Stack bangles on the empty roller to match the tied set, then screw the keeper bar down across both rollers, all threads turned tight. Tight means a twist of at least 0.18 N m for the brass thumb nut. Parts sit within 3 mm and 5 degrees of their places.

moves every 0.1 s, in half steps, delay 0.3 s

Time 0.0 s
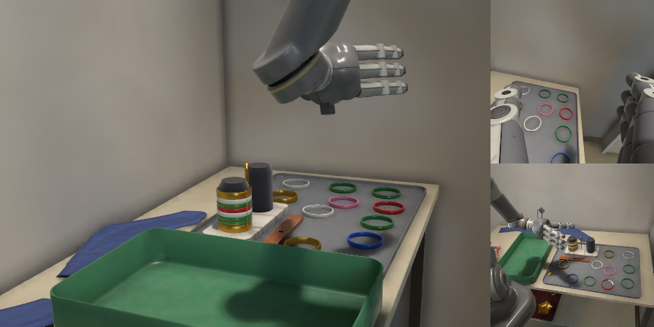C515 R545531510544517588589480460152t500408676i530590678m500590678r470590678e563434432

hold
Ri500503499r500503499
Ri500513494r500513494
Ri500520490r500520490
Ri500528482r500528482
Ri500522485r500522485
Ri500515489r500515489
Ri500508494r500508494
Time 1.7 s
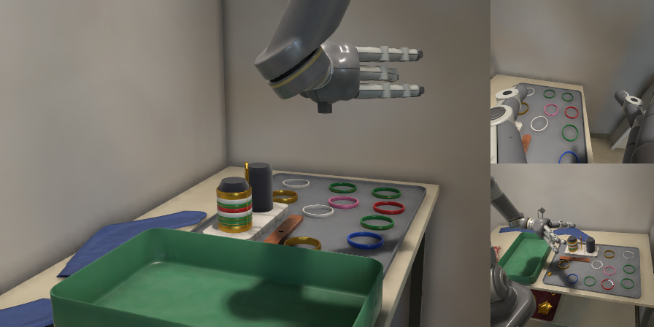C515 R545532512542522588591495458135t500419676i530624658m500577679r470624658e566432435

R495512533496518560500t500507500m500488500
R495514533494520559500t500507500m500488500
R495514533494524556500t500508500m500488500
R495514533492528555500t500508500m500495500
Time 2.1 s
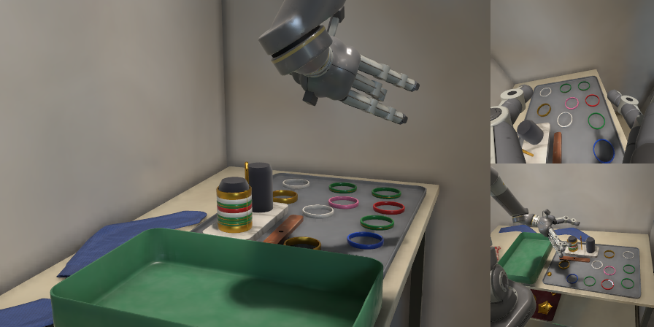C515 R544535518537538585580532450113t500427676i530624658m500564678r470624658e573428441

R494514534490530554500t500509500m500495500
R494514534490534551500t500510500m500496500
R495516533490536547500t500510500
R493518532490540544500t500510500m500497500
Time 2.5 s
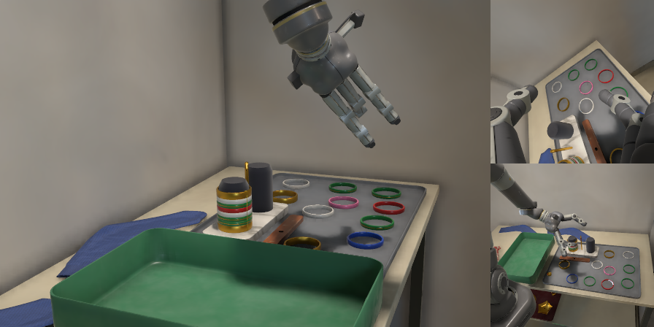C515 R542539525532557575548559435094t500435676i530624658m500552678r470624658e580425447

R493516532488542543500t500500499i500501499m500495500r500501499
R495516533488544540500t500509499i500498501m500481497r500498501
R495518533489546538500t500500499i500501499m500499500r500501499
R495520533491548535500t500511499i500500499m500490498r500500499
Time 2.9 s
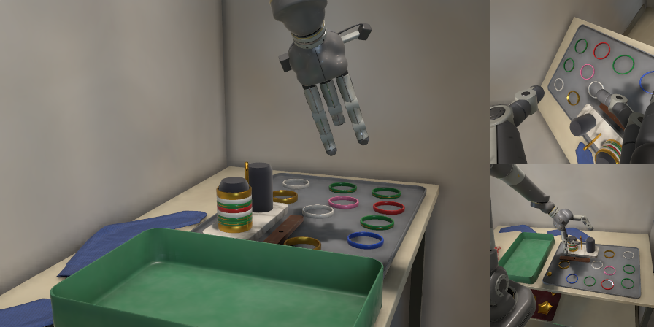C515 R541543532530574561503563422080t500446676i530624658m500549678r470624658e582425453

R495520533491552532500t500501500i500505496m500510501r500505496
R496520531489552531500
R496520531490552529500i500503497r500503497
R496520531492554526500i500504496r500504496
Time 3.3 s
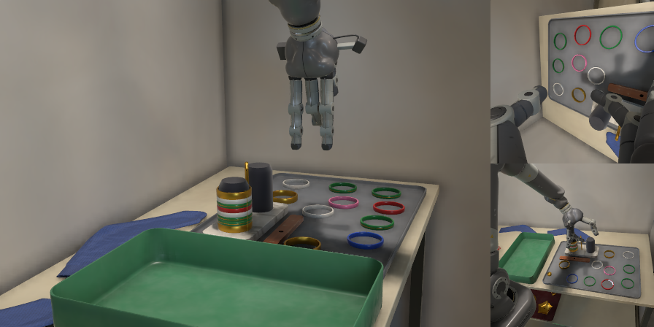C515 R539547539527586544457552426065t500451675i530620661m500539677r470620661e581427461

R495520533493556524500
R496522531493556524500i500503497r500503497
R497522529493556522500
R497522529493556522500
